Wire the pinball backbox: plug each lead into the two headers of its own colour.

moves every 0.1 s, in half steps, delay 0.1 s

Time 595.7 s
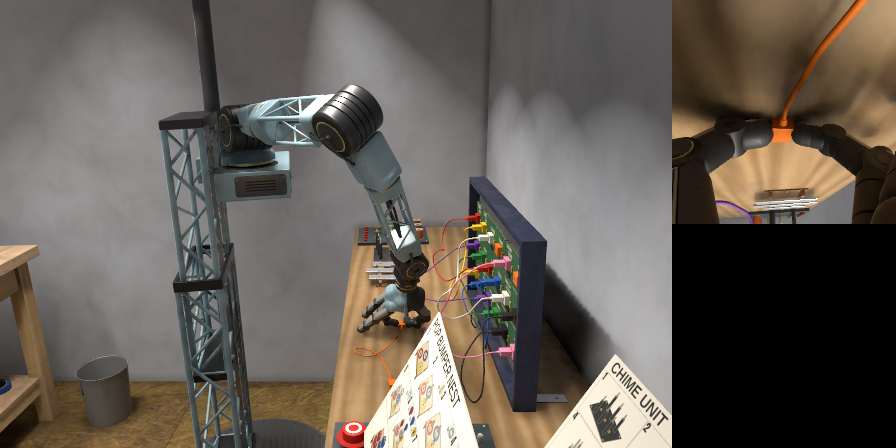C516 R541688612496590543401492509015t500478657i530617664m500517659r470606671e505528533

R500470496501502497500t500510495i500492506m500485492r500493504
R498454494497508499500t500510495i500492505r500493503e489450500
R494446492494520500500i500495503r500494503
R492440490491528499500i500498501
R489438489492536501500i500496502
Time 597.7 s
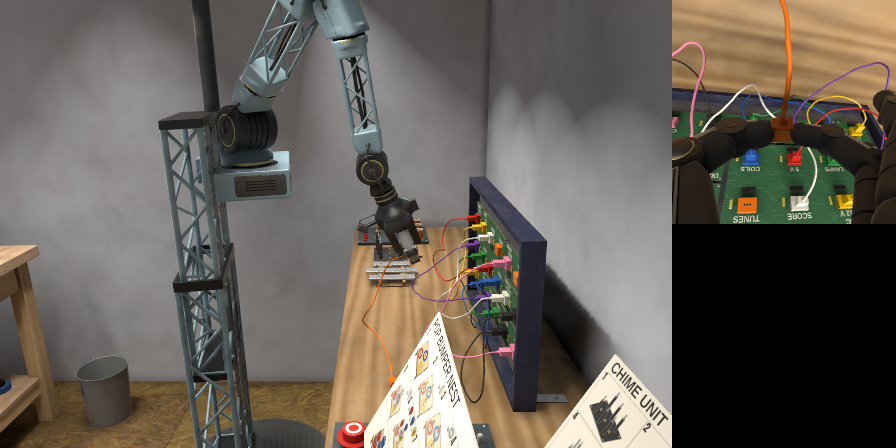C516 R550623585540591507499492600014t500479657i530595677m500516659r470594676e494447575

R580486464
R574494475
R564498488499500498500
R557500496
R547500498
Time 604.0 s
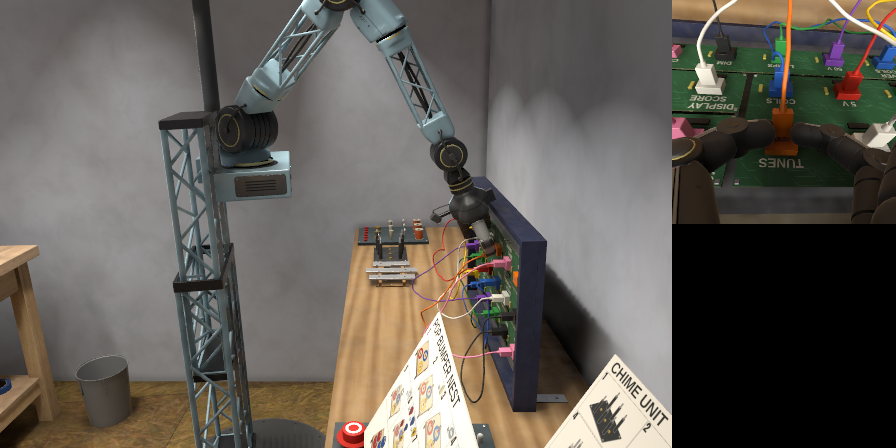C516 R594619576538592501506497600012t500480658i530620661m500516659r470626656e509455580

R500500500
R494500500
R486502502
R477504503
R468506502
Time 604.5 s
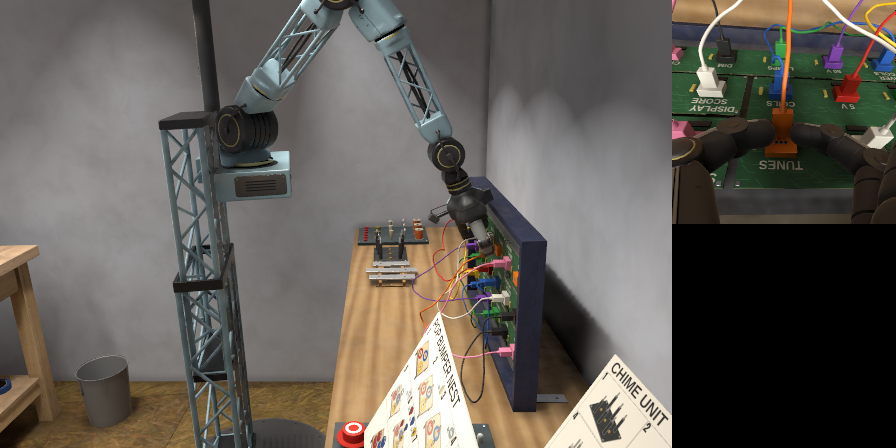C516 R591619576538592501506497600012t500480658i530620661m500515659r470629653e508454580

R456508503
R438508502
R422506505
R407506507501500502500
R401510507501502502500e473480503
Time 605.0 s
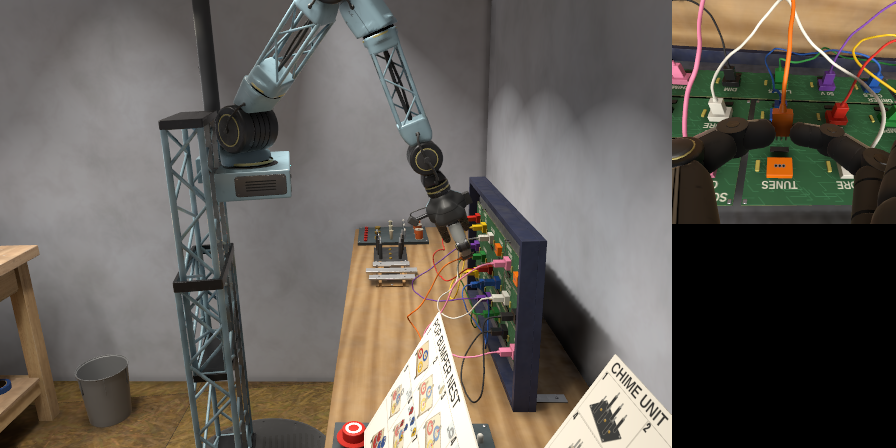C516 R575621577538592501506496600012t500480658i530620661m500515659r470629653e503450581

R398516506501510502500e487484514
R401524507502522504500e506490526
R405532507502534506500e526500535
R407540507502542506500e539510536
R409544506502546506500e545520529
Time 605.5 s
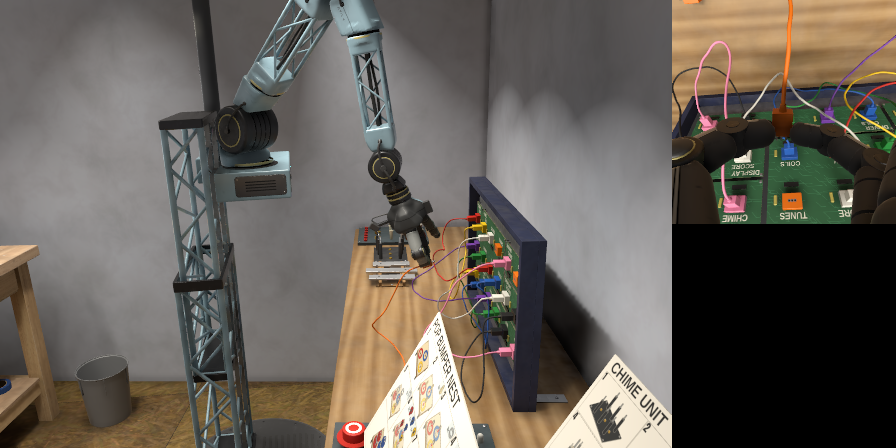C516 R550627579536593495527495596012t500480658i530620661m500515659r470629653e506449586

R409546506502548506500e546528517
R415550503502550506500e547538504
R420554501502550506500e548550491
R430566495504548505500
R443576489504548505500
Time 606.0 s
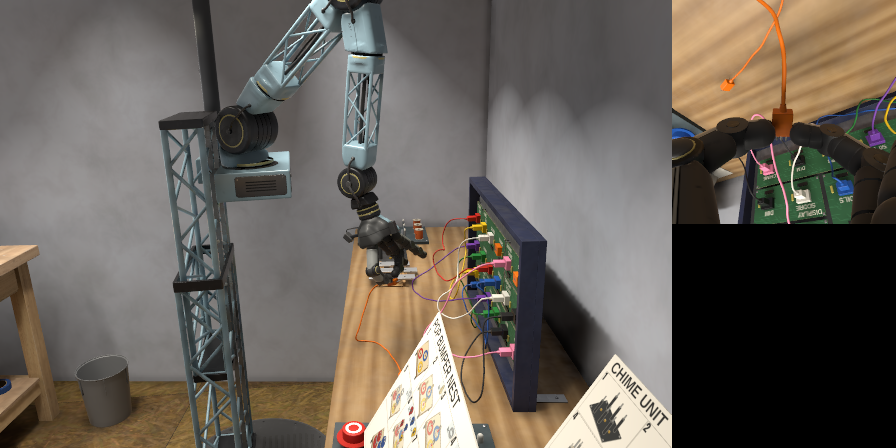C516 R529641579528595484565493576012t500480658i530620661m500515659r470629653e517460584

R454586483503548503500
R460588482503548503500
R461590480505548502500e529602436
R465588478504548500500
R469584472504548500500
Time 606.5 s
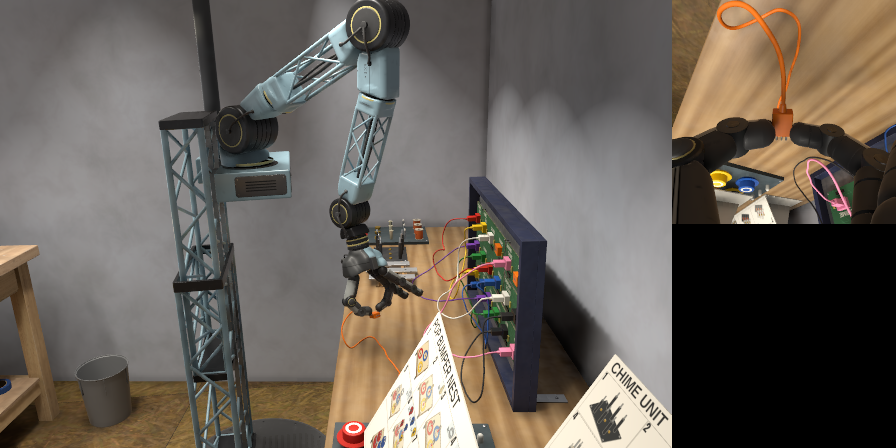C516 R517663574518596478591492541012t500480658i530620661m500515659r470629653e527485570

R478576468504548500500
R490566461506546500500
R497558456506542498500e479550446
R501548461504532498500e481542456
R501540471502522499500e489536470
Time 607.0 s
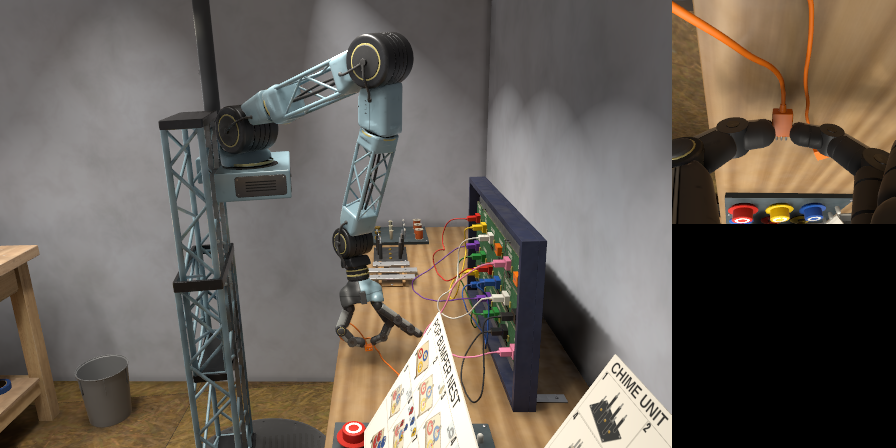C516 R514680564510597477600491504012t500480658i530620661m500515659r470629653e524501557

R501532482e497530482
R502526488500504500500e499526487
R501516493
R501508497
hold
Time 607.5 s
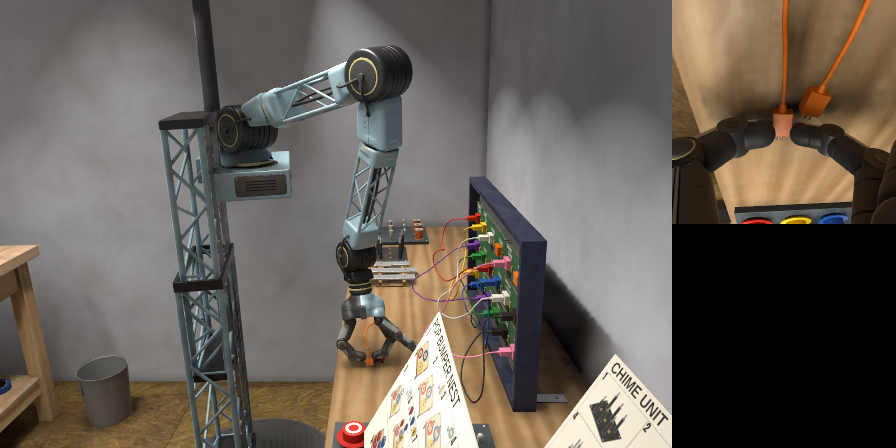C516 R514686561509597477600491498012t500480658i530620661m500516659r470629653e524506554

hold
R497500499
R496496495
R488492488500502500500
R485490480500504500500
R478494473500506500500
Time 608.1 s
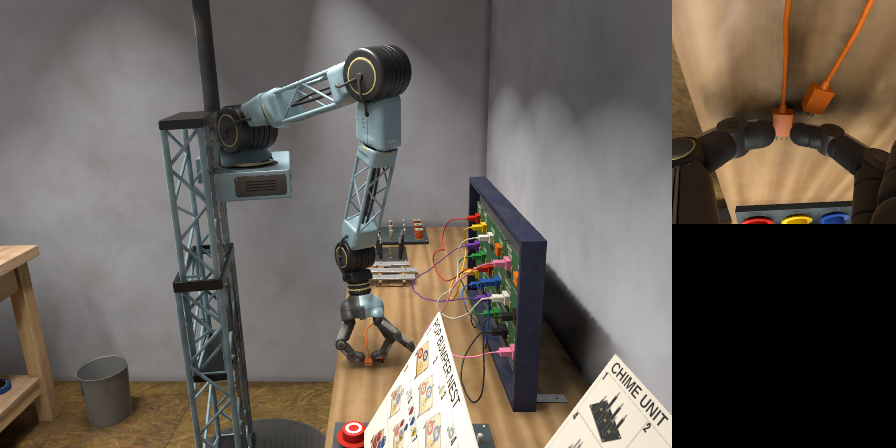C516 R513685559509597477600491498012t500480658i530620661m500516659r470629653e522505552

R476500469
R477504471500504500500
R484506478500504500500
R490506487
R495504493
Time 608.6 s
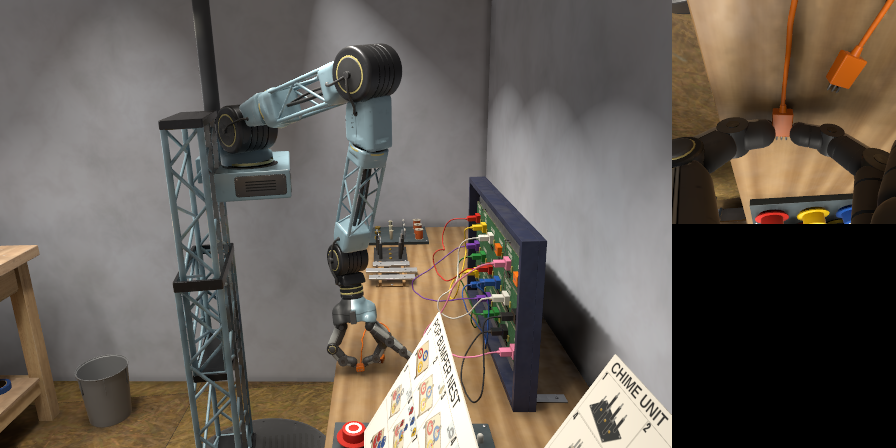C516 R508685553508597476599491494012t500480658i530620661m500515659r470629653e517505547

hold
hold
hold
R500502500t500505497i500502498m500493496r500499501
R500504500t500501500i500501500m500499500r500500499
Rt500499500m500501500r500500499
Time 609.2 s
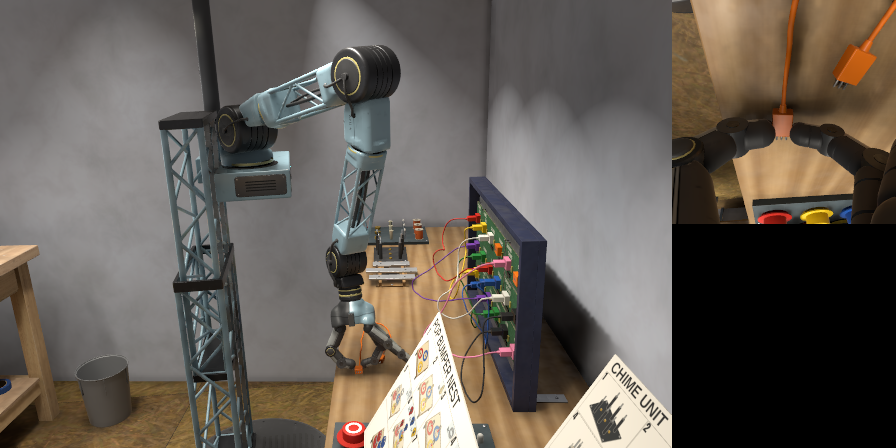C516 R507686552508597476599491494013t500480658i530619662m500516659r470628653e517506547

Ri500501499r500501499
R503502501t500498500i500499501m500502500
Rt500497500i500501500m500504500r500501500
R501496502t500494500i500503498m500507500r500497503
R501490502t500494500i500504497m500508500r500496504
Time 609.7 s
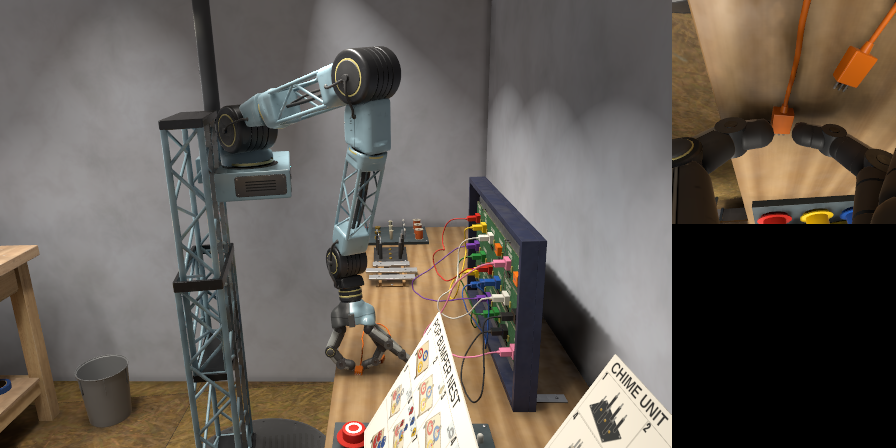C516 R507686552508597476599491494019t500477658i530621661m500519659r470628653e517506547

R502480510498502501500r500497503
R506472519i500502498
R515472535494506502500i500502498e533476542
R524480546491510504500
R531490558489514505500i500504497
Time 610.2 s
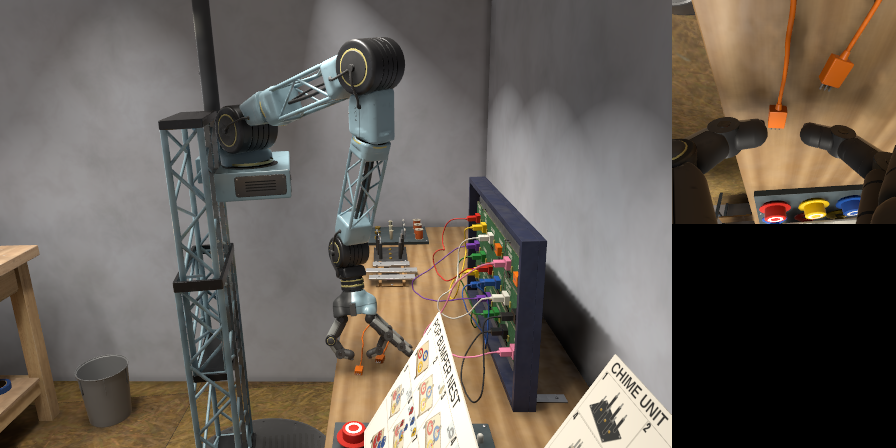C516 R510680558506596473599491490030t500472657i530622660m500525660r470625657e523501555

R536494561486516504500
R541500552484518504500i500502498e581512605
R546504541483516507500e576510609
R545506529485516506500e562510602
R541506520487514505500
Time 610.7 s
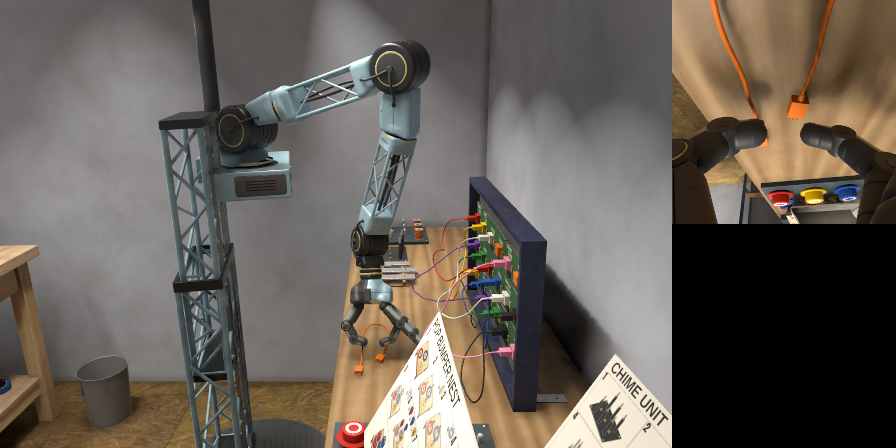C516 R520680570497592461597493476030t500472658i530625657m500525660r470625657e541503580

R529504512493510503500r500499500
R518502506494504502500
R505500502r500500499
R503500501r500505496
Rr500505496
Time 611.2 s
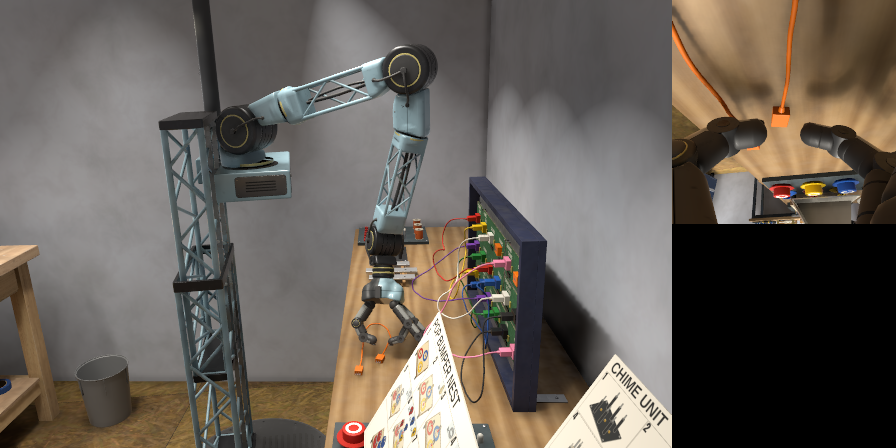C516 R524680572494590457596494472030t500472658i530625657m500525660r470620661e546504589

hold
R500502500
R498508494
R497514488
R495522483502502499500
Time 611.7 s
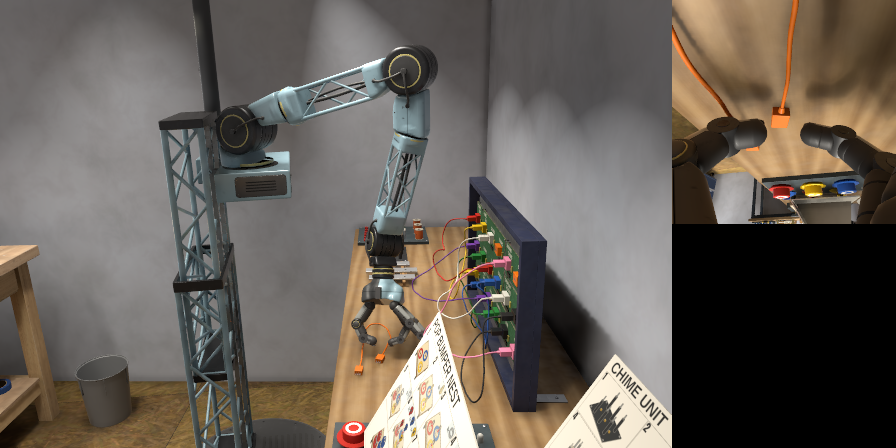C516 R524682570494590457596494473030t500472658i530625657m500525660r470625657e546506588

R495526483
R494526485
R499520492
R500516494
R498512496
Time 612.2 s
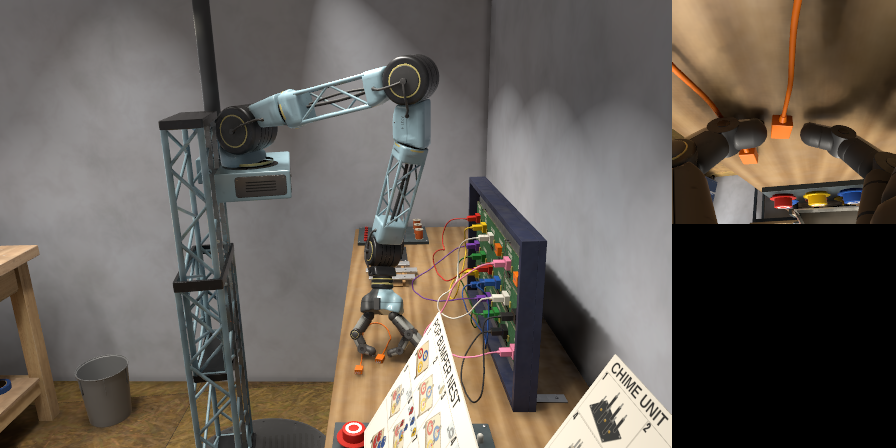C516 R523688567493591458596494472030t500472658i530625657m500525660r470625657e546511584

R499506498
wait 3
Rt500503500m500497500
Rt500505500m500496500
Rm500496500
Rm500496500
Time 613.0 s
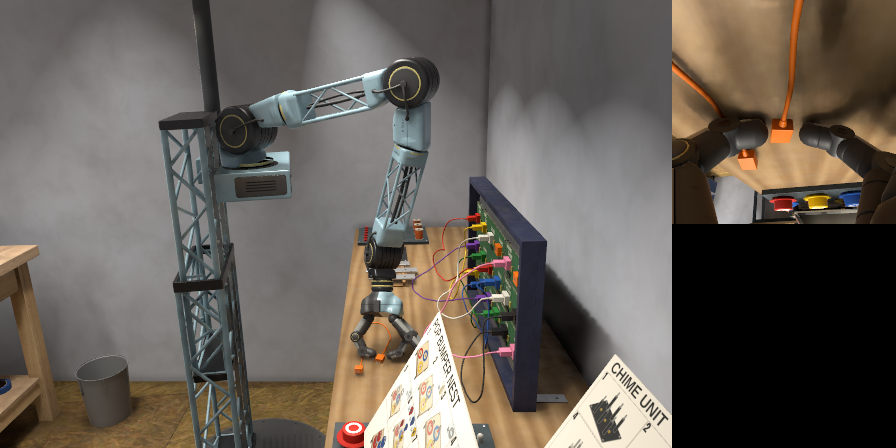C516 R523688567494591458596494472024t500475657i530625657m500523660r470625657e546512584

Rt500503500m500496500
Rm500496500
Rt500503500m500496500
Rt500499500m500500501
Rt500501499i500497502m500497499r500498501
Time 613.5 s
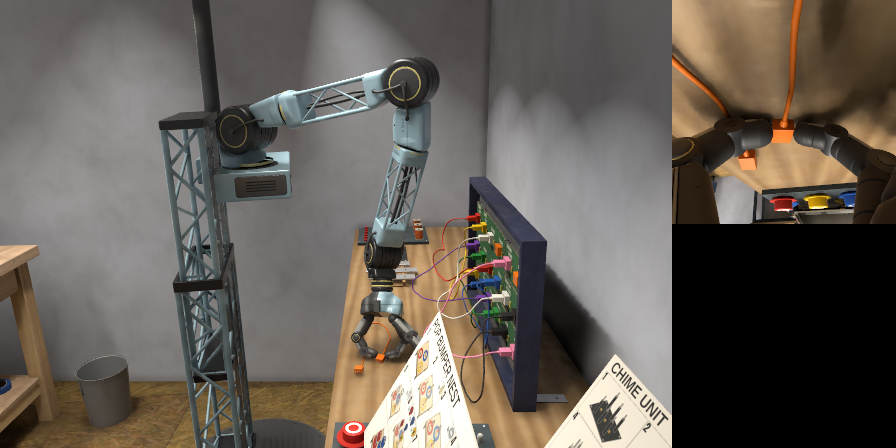C516 R523688567494591458596494472017t500478658i530625657m500518660r470625657e546512584

Rt500503499i500493506m500495498r500494505
Ri500493506r500493506
Rt500503499i500492506m500495498r500492506
Rt500503499i500492506r500492506
Ri500492506r500492506
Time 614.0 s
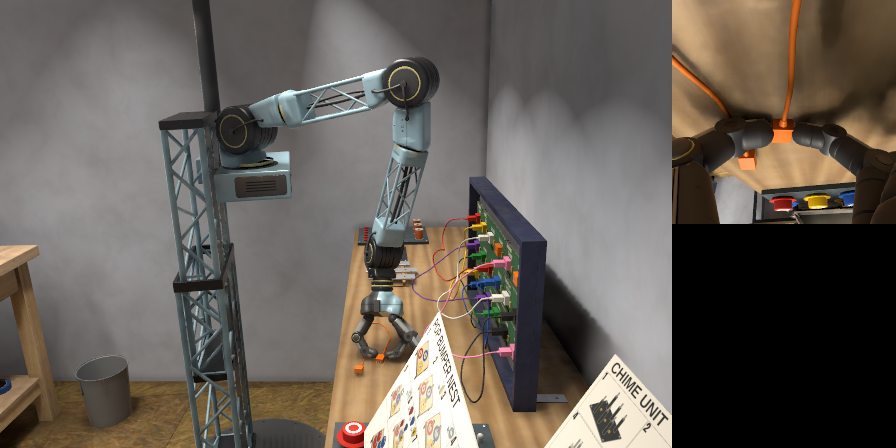C516 R523688567494591458596493472016t500478658i530620661m500517660r470616664e546512583

Ri500492506r500492505
R498500501t500506497m500491496r500492505
R498496501t500509496m500486493r500493504
R500486504500498504500t500510495i500492506m500484492r500492505e502484510
R501470508500494504500t500510495i500492506r500492505e502470521
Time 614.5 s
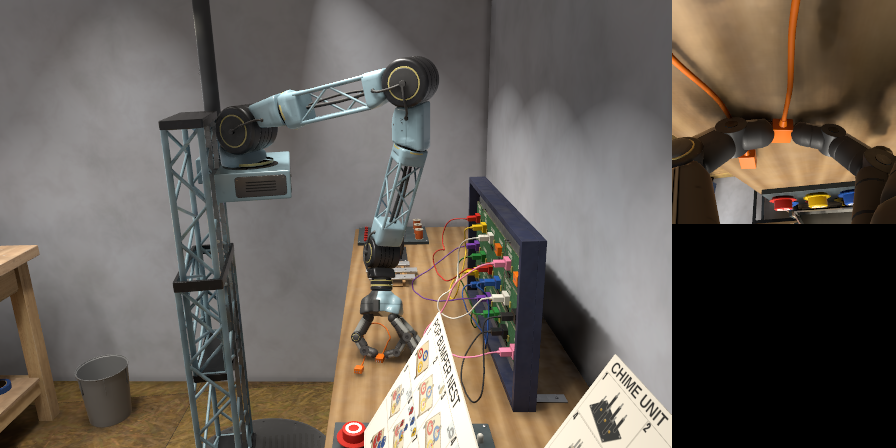C516 R523687567494591458596493472014t500479658i530616664m500517660r470605671e545511583

R500458515502482506500i500492505m500484492r500493504e499452522
R496450521508466508500i500492505e488444514
R493446525513454510500t500510495i500492505
R490446528513444510500i500492505r500498500
R491446530513440510500i500492504
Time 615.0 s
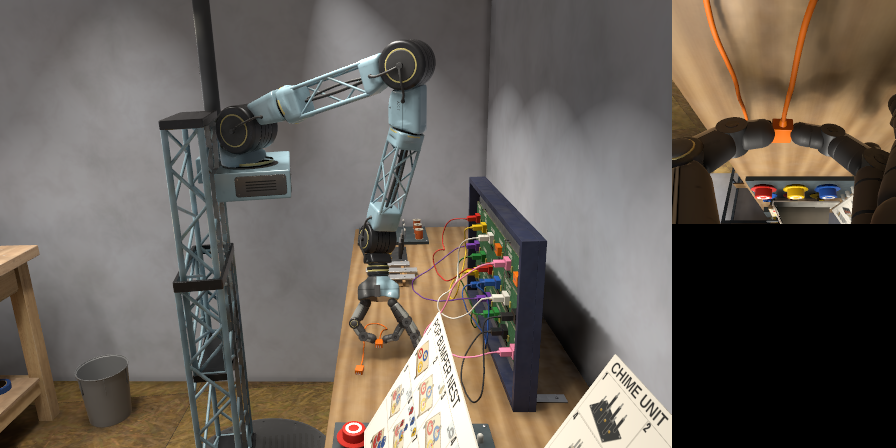C516 R522676572499593463600499497014t500479658i530604672m500516660r470598675e542497586

R495446528510438509500i500495502r500498501
R501444523509438507500e470436502
R510444518509438505500i500497501e465434500
R515442509506438504500e461432499
R519442505503436503500e458432503
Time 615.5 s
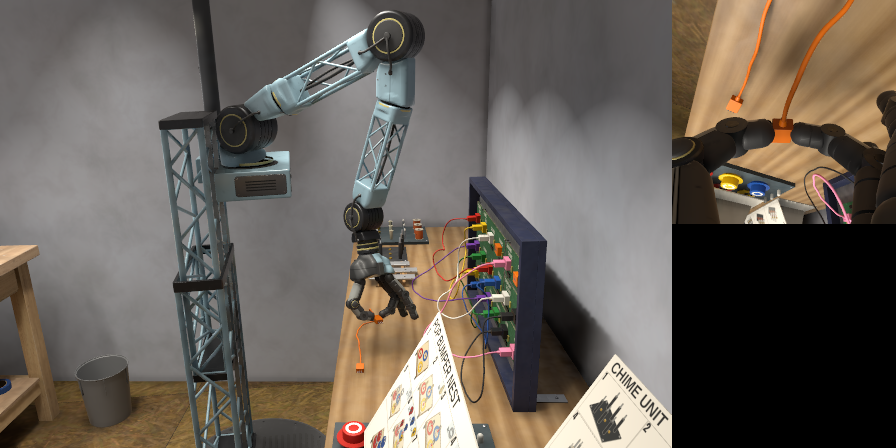C516 R522662578512596474586503551014t500479658i530596675m500516660r470595676e535480588

R521440504503436501500
R522440506502438499500
R521440504499438498500
R521442504498438496500
R526442504498440494500
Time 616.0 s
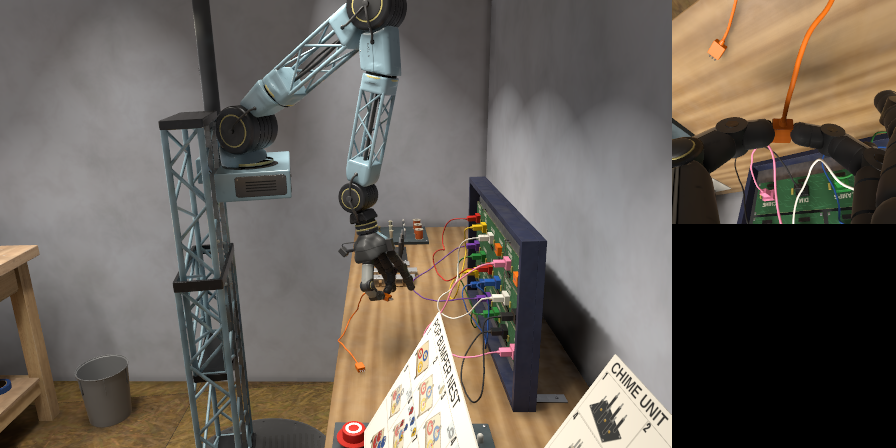C516 R528646580523596484545504589014t500479658i530595676m500516660r470595676e523463589

R529442503497444493500
R544444501499456492500e436448482
R564444497503470488500e430454469
R582446494509484485500e429462460
R594448491512492486500e429472454
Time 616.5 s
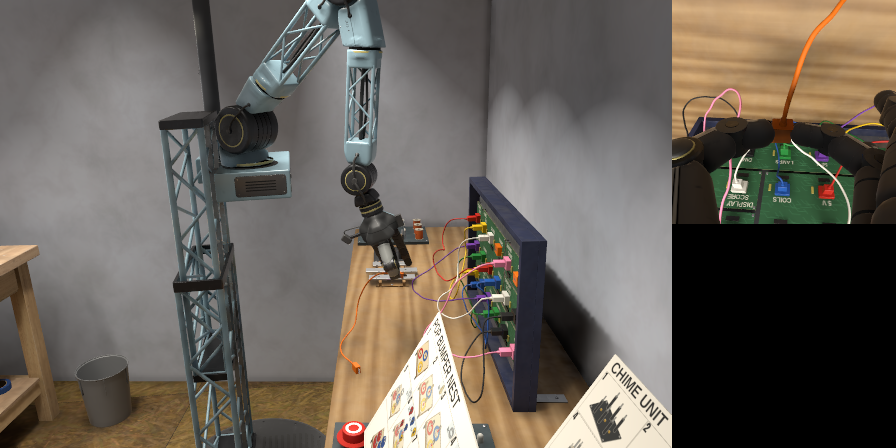C516 R539632580535593495508503600014t500479658i530595676m500516660r470595676e507451585

R598452491511498489500e442480461
R596456490
R588468493
R578482495
R568494495
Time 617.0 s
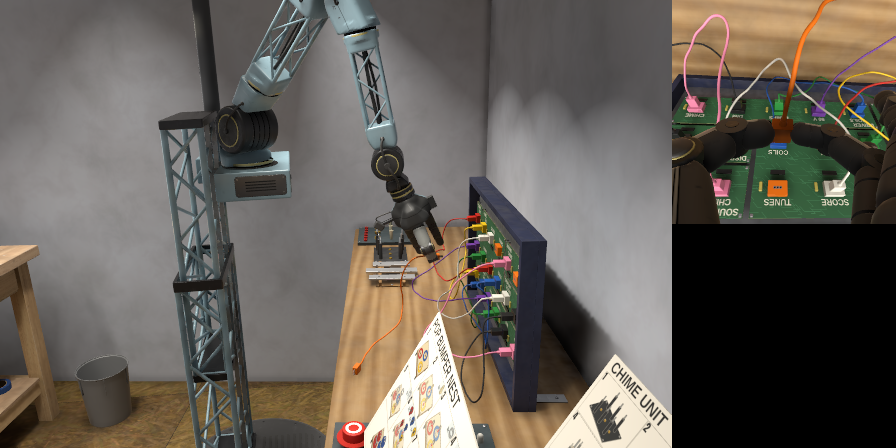C516 R562621578540591500506497600014t500479658i530595676m500516660r470595676e500448582

R559500497
R544502497
R527502497
R513500499
hold
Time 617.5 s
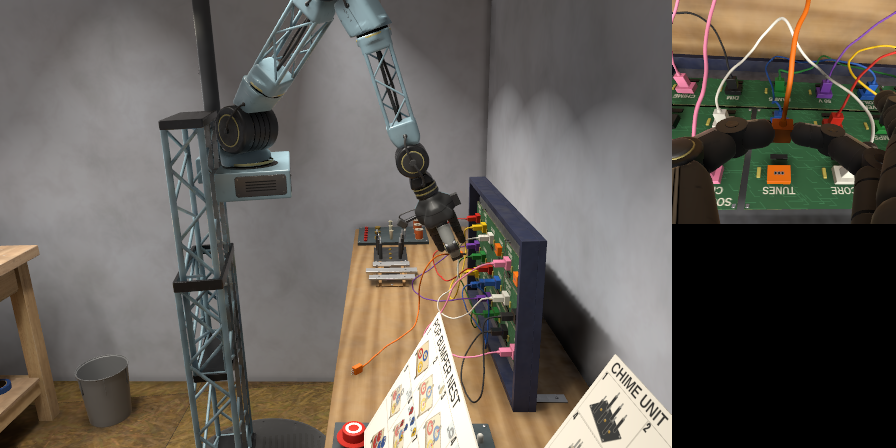C516 R574621577541591500506497600014t500479658i530595676m500516660r470595676e504450581

R503500501
hold
hold
hold
hold
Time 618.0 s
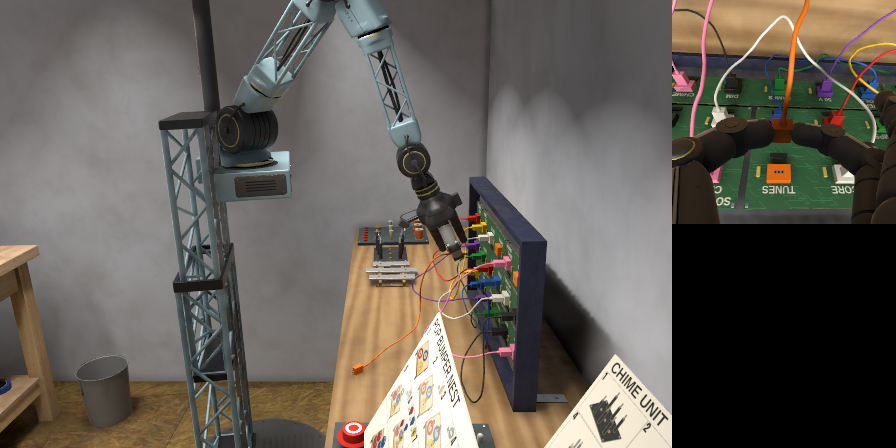C516 R574621578541591500506497600014t500479658i530595676m500516660r470595676e504450581

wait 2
Ri500510495r500510495
hold
Ri500510495r500510495
Ri500510494r500510494
Ri500510494r500510494
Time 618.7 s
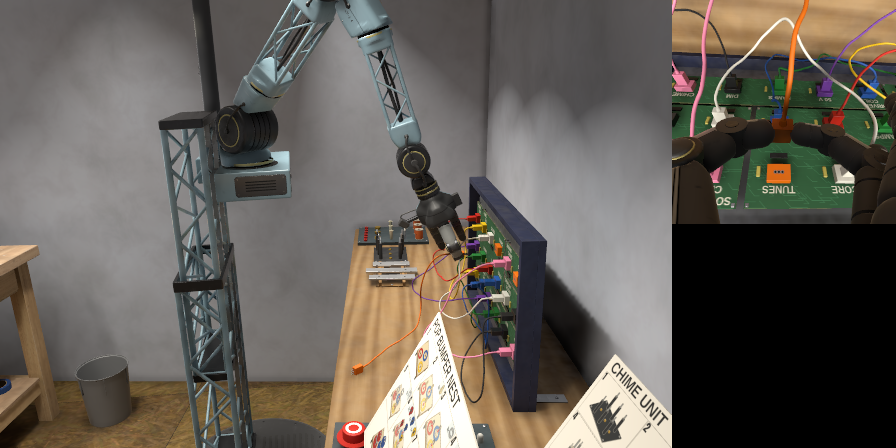C516 R574621578541591500506497600014t500479658i530605671m500516660r470605672e504450581

Ri500509494r500509494
Ri500509493r500508494
Ri500509493r500503497
hold
hold
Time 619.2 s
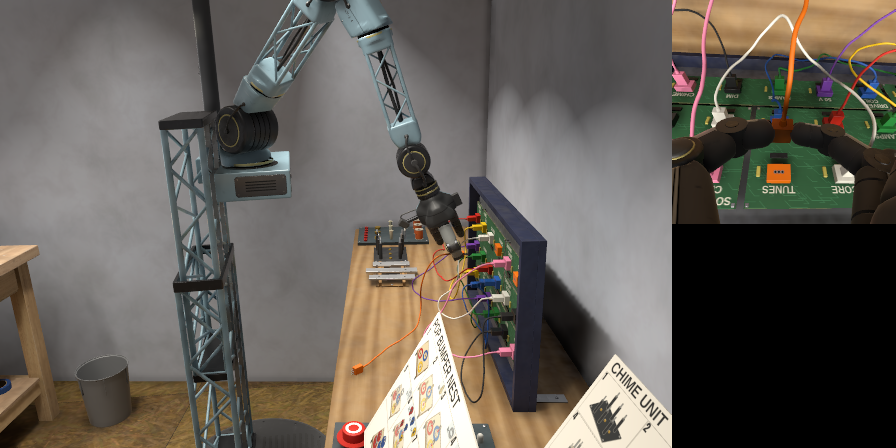C516 R574621578541591500506497600014t500479658i530620661m500516660r470614666e504450581

hold
hold
R508500499
R517500499
R528498499
R536498498
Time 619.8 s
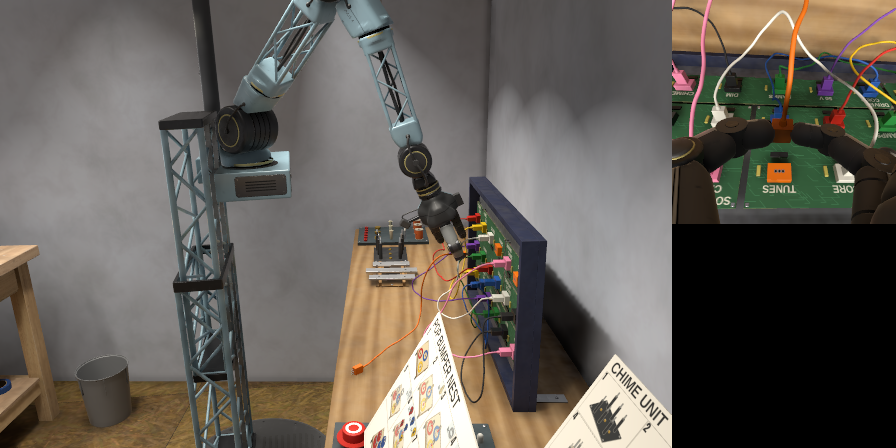C516 R576621577541591500506497600014t500479658i530622659m500516660r470611668e505451581

R538498497501498497500
R538498497
R531498496
R525498498
Ri500504496r500504497
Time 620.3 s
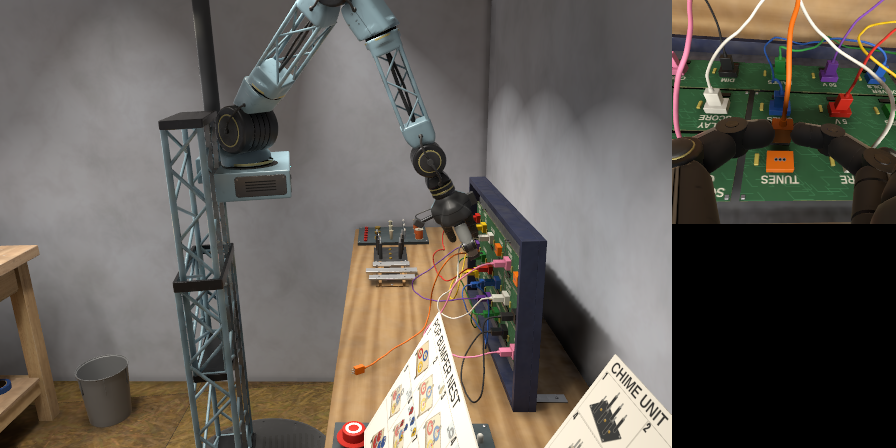C516 R585620577542591502505496600014t500479658i530622659m500516660r470613667e506453579

Rr500504497
Rr500504497
R502502499
R504500498r500504497
R511496500
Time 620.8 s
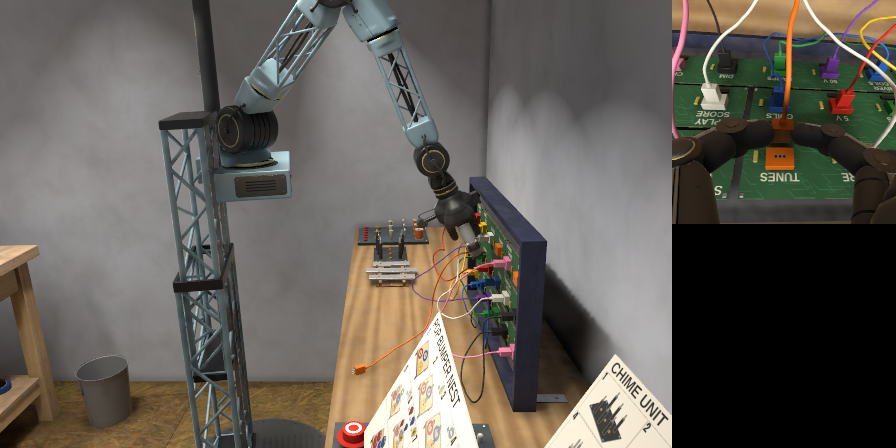C516 R586620577542591501505496600014t500479658i530626656m500516660r470617664e506453579

R517494499
R522494500501498497500
R519494499
R516496496
R513498499
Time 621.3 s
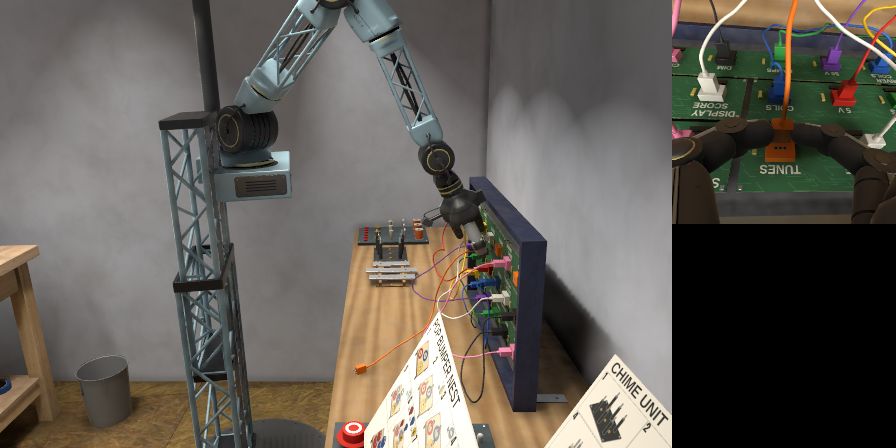C516 R590619576543590502504496600014t500479658i530626655m500516660r470619662e506454578

R507500501
R503500501
hold
hold
hold
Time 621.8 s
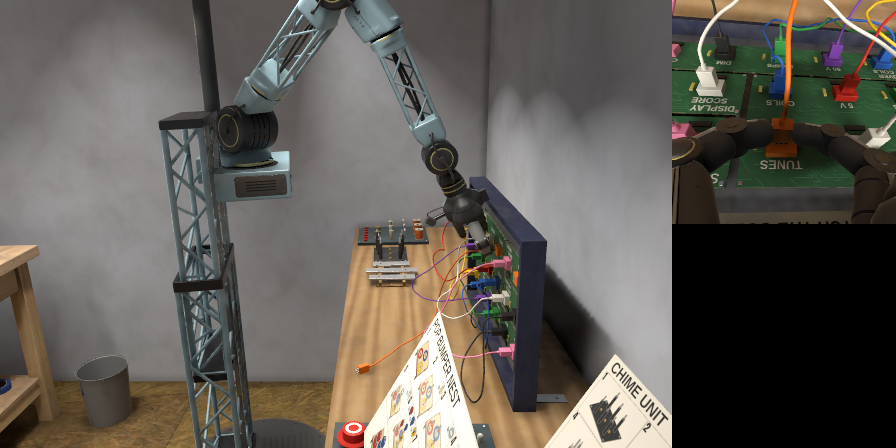C516 R591619576543590502504496600014t500479658i530626655m500516660r470619662e506455578

hold
hold
hold
hold
hold
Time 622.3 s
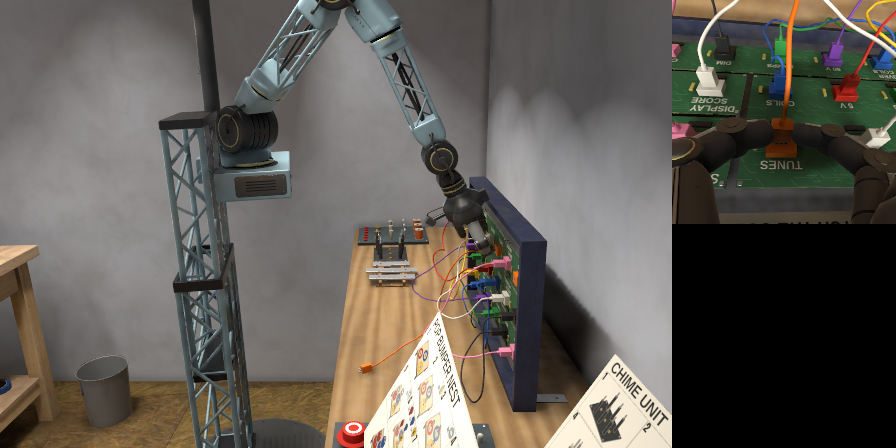C516 R591619576543590502504496600014t500479658i530626655m500516660r470619662e506455578

hold
hold
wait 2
R501500502
R503500503
R505500502
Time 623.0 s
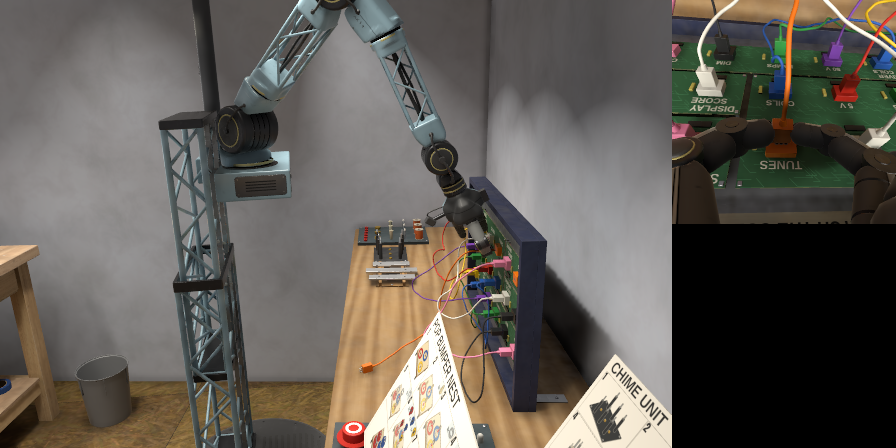C516 R591619576543590502504496600014t500479658i530626655m500516660r470619662e507454578

R506500500
R506500500
R506500500
R508500499
hold
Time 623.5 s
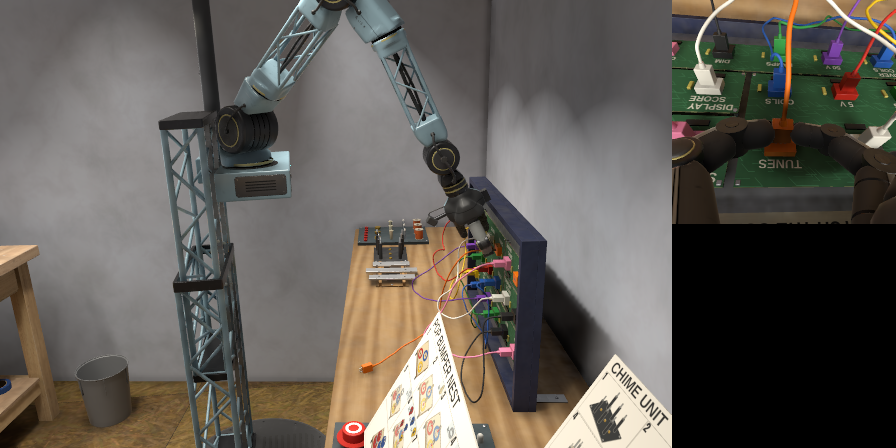C516 R592619576543590502504496600014t500479658i530626655m500516659r470619662e507455578

R500500500
R500500500
hold
hold
hold
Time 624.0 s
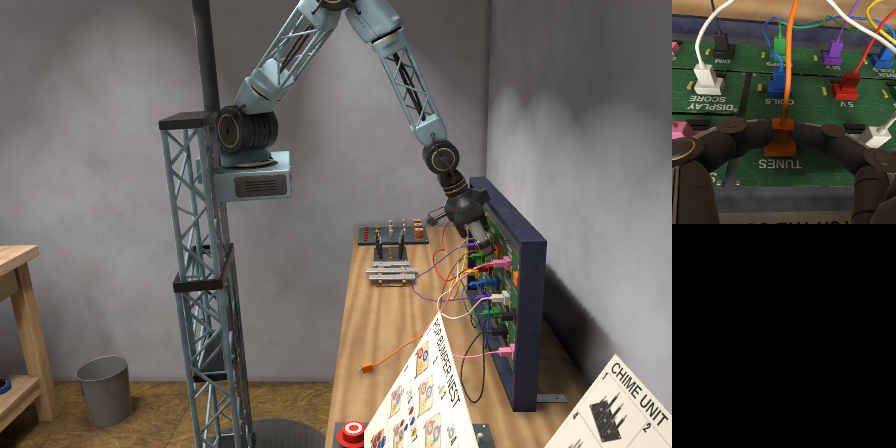C516 R592619576543590502504496600014t500479658i530626655m500516659r470619662e507455578

hold
Rt500506498i500499501m500489495r500505495
Rt500509496i500497503m500487494r500503497
Rt500517491i500495505m500474484r500499500
Rt500524485i500493506m500465474r500492506
Ri500492506
R503500501i500492506r500492506
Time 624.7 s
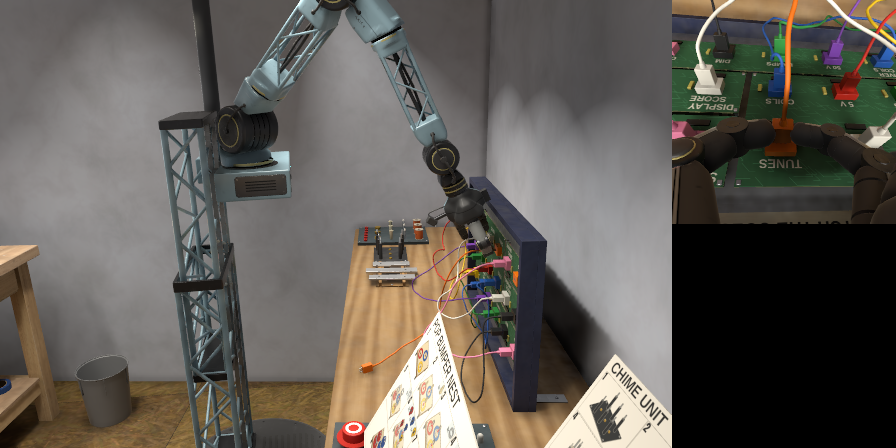C516 R592619576543590502504496600013t500480658i530619662m500516659r470616664e507455578

Ri500492506r500492505
Ri500508494r500507494
Ri500512490r500517485
Rr500516487
Rr500511491
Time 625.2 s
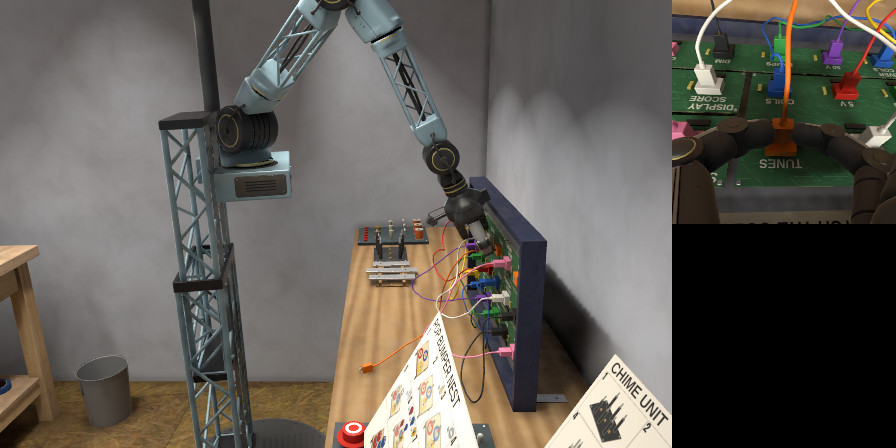C516 R592619576543590502504495600013t500480658i530624657m500516659r470627654e507455578

Rr500501500
Rr500496504
hold
hold
hold
hold
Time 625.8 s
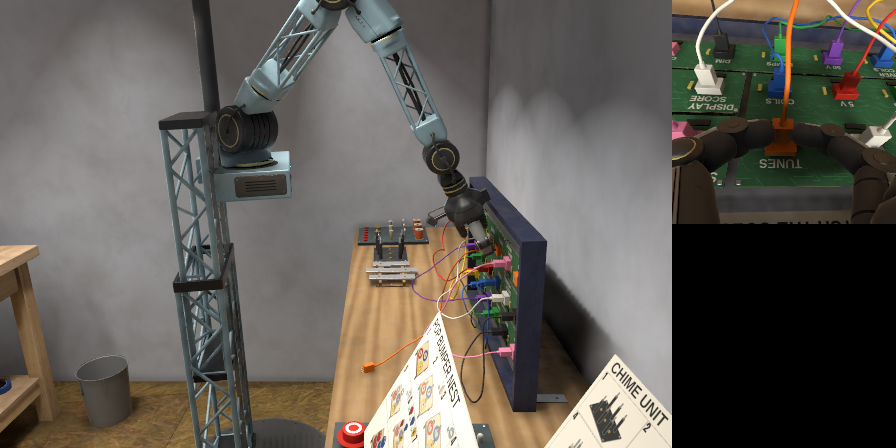C516 R592619576543590502505496600013t500480658i530626655m500516659r470627655e507455578

R506500500
R509500501
R513500499
R513500501
hold
R511502500
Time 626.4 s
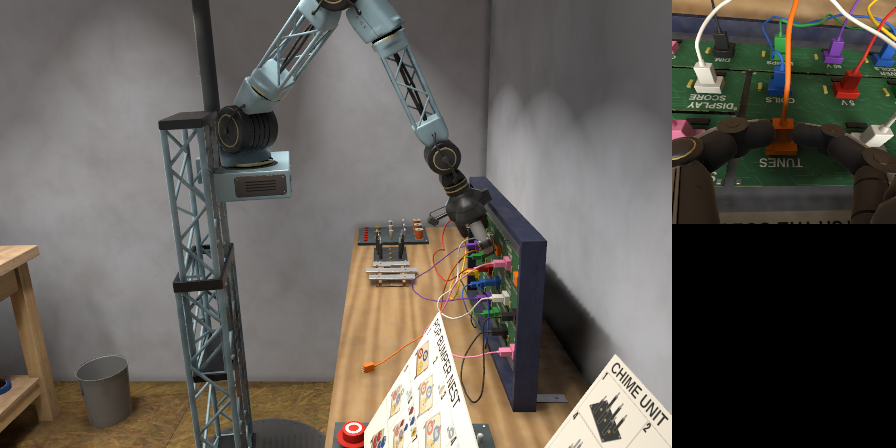C516 R593619576543590502505496600013t500480658i530626655m500516659r470627655e507455578

hold
hold
hold
R513500499500498500500
R517500499
R520500500500498500500
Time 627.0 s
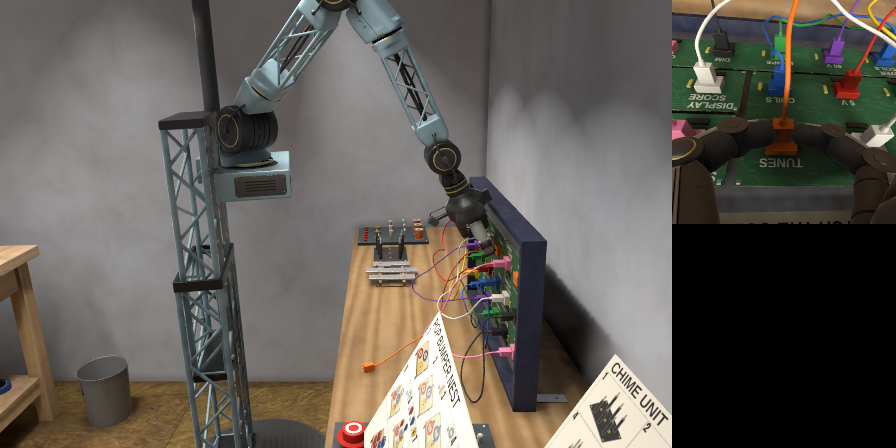C516 R593619576543590502504496600013t500480658i530626655m500516659r470627655e507455577

R523502499500498500500
R526502500
R522502500500498500500
hold
hold
